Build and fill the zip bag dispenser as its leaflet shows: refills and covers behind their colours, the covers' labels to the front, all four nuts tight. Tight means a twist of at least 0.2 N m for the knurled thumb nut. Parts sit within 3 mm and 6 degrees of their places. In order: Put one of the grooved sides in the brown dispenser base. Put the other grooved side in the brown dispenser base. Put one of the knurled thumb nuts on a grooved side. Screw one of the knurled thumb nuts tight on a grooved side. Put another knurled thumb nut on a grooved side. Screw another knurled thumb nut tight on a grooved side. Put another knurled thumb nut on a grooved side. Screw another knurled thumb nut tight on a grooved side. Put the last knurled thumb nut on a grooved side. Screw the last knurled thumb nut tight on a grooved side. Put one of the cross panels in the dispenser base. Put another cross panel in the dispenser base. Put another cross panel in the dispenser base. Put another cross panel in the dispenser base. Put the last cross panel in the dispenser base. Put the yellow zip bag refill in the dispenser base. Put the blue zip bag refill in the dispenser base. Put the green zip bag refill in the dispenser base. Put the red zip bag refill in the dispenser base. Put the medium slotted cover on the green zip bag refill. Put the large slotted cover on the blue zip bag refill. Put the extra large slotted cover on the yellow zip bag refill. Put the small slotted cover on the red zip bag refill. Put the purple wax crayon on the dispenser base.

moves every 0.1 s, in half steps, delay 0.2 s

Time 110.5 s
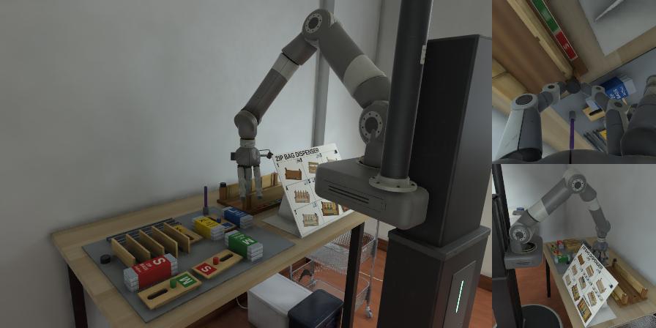C514 R504596544500600500510500401024t500473676i530624657m500521679r470622659e561453513

R500500500500596500500t500511497i500493506m500487494r500495504
R500498500500602500500t500509497i500492506r500492506
R502498501500604500500t500509497i500492506r500491507
R502498501500606500500i500492506r500492506e469494468
R503498500500604500500i500492505r500492505
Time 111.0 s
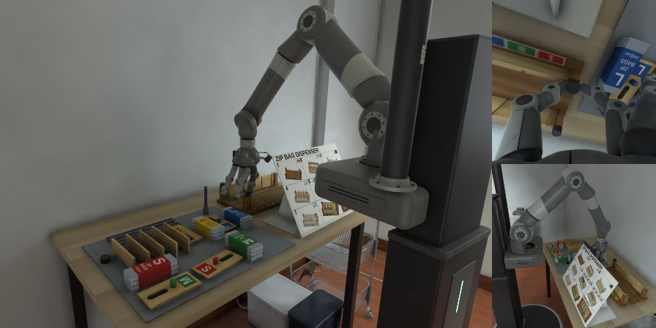C514 R504597544500600500433500426022t500475676i530616664m500520678r470615665e555451507

R501498498500604500500i500492505r500496502
R501500498500604500500i500492505r500497502
R501500498500604500500i500492505m500486495r500494503
R501498498500604500500i500492504
R503498497500604500500
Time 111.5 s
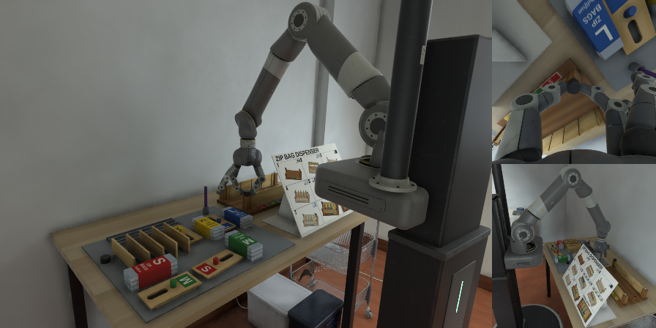C514 R504597545500600500402500518021t500475675i530604672m500520678r470607671e547451499

R503500497498604499500i500496502r500496502
R501500496498604499500i500496502m500487496r500495502
R501500496500604500500
R501498496500604500500r500496501
R500500497500604500500e463510463
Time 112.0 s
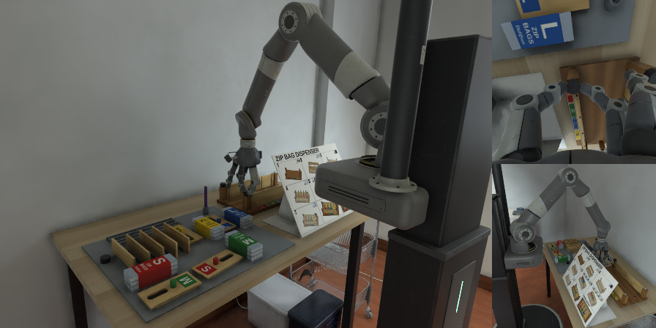C514 R504597545500600500463500593022t500476675i530596676m500521678r470597675e539452491

R500500497500604500500
R500500497500604500500m500485494
R500500497500604500500
R500500497498600499500
R500500497500582500500m500486495
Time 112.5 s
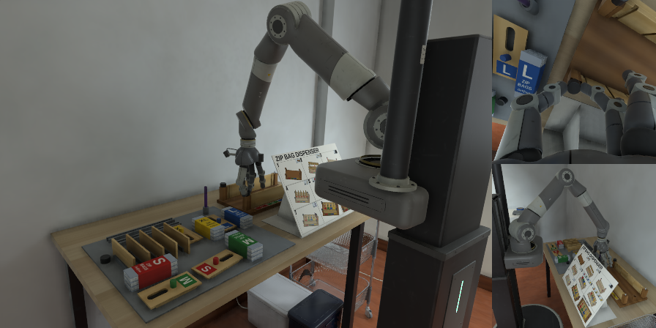C514 R505597545500600500558500581021t500476675i530594677m500521678r470594676e530455482

R500500497500558500500
R500498497500530500500
hold
hold
Rt500505498m500490496
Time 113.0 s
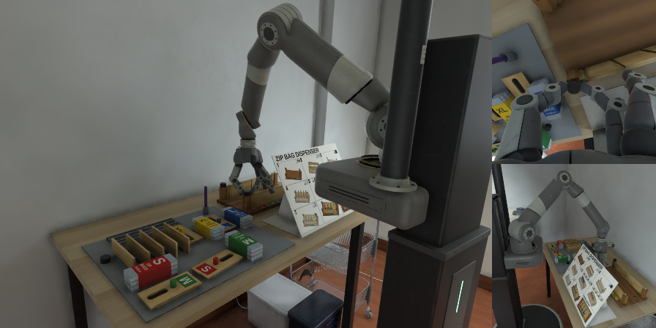C514 R505597545500600500593500537021t500476675i530594677m500521678r470594676e526458477

R500500497500492500500t500502499m500496499
R500500497500480500500t500499500m500501500
R500500497498464499500t500498500m500502500
R501500498498432499500t500496500m500502500
R502500501499406502500t500495500m500503499
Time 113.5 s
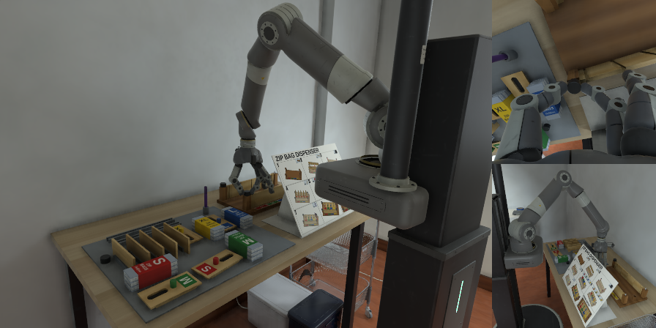C514 R505597545500600501589500546024t500475675i530594677m500523679r470594676e527457478

R502498501499394502500t500497500i500502499m500503499r500502499
R502498501500392500500t500499500i500506497m500503500r500506498
R500500500500392500500i500517491r500517491
R500500500500394500500t500499500i500517490m500501500r500520488
R500500500500394500500i500516489r500518488
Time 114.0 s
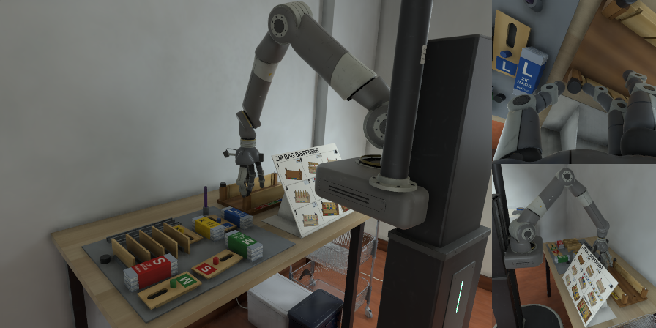C514 R505597545500600500517500599033t500471675i530598675m500527678r470599674e536453488

R500500500500392500500i500514490r500512491
R500500500500392500500i500511492r500509493
R500498500500394500500i500507494
R500498500498394499500e526498526
R500500500498394499500i500502498
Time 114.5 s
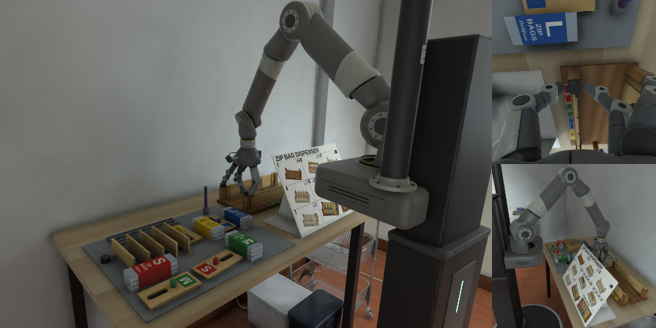C514 R504597545500600501424499564034t500470675i530623658m500528678r470622659e545451497

R500502500500394500500i500503497r500501499
R503500500500394500500
R501498498500394500500i500505496
R498500499500394500500i500503497
R500502500500394500500i500504497
